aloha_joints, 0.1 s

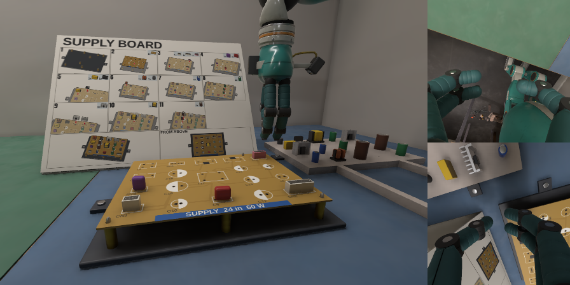R joints 118 69 -87 100 -79 82 70, 529 -196 75, 0 0 -100, -97 23 0, 15, tips 0 -17 146, 12 16 147, -12 16 146. L joints 85 131 -32 141 -49 88 -30, 272 326 202, 0 1 -100, 28 -96 -1, 43, tips 0 31 130, 12 -29 130, -12 -29 131. Torso joints 378. Base. Head -11 15. Camera 186 -18 150, 95 -19 -26, -19 -98 0
[1.485, 2.281, -0.561, 2.457, -0.851, 1.532, -0.526, 0.34, 0.000, 0.031, 0.130, 0.012, -0.029, 0.130, -0.012, -0.029, 0.131, 2.063, 1.202, -1.511, 1.754, -1.381, 1.427, 1.217, 0.12, 0.000, -0.017, 0.146, 0.012, 0.016, 0.147, -0.012, 0.016, 0.146, 0.378, 0.000, 0.000, 0.000, -0.196, 0.264]

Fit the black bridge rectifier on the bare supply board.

[1.484, 2.281, -0.560, 2.457, -0.852, 1.533, -0.525, 0.34, 0.000, 0.031, 0.130, 0.012, -0.029, 0.130, -0.012, -0.029, 0.131, 2.024, 1.237, -1.498, 1.606, -1.382, 1.444, 0.944, 0.12, 0.000, -0.017, 0.146, 0.012, 0.016, 0.147, -0.012, 0.015, 0.146, 0.378, 0.000, 0.000, 0.000, -0.199, 0.265]
